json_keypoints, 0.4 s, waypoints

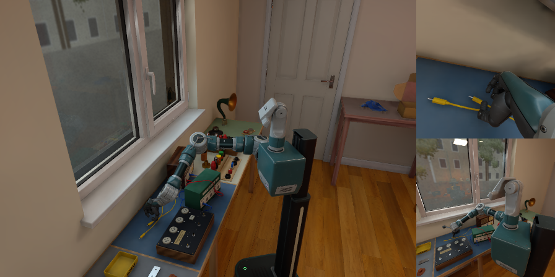R 688 -72 27, 16 15 -98, 61 -79 -2, 11, tips 17 29 106, 18 66 108, 6 43 74, -10 40 66, -21 40 59. Base. Camera 613 1136 1084, -17 -88 -45, -98 20 -1
{"arm": {"points": [668.6, -90.7, 144.1, 678.5, -60.3, 27.4, 697.2, -84.7, 26.7], "thumb": [17.5, 28.7, 106.2], "index": [17.7, 65.7, 107.8], "middle": [5.9, 43.2, 74.3], "ring": [-10.1, 39.9, 65.9], "little": [-21.0, 39.5, 59.2]}, "base": [0.0, 0.0, 0.000]}

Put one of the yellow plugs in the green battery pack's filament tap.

{"arm": {"points": [676.9, -86.1, 118.4, 685.9, -54.3, 2.0, 704.7, -78.8, 0.8], "thumb": [17.5, 28.2, 106.3], "index": [17.4, 65.2, 107.3], "middle": [5.8, 43.6, 74.5], "ring": [-10.2, 40.1, 65.4], "little": [-21.4, 39.6, 58.6]}, "base": [0.0, -0.1, 0.000]}
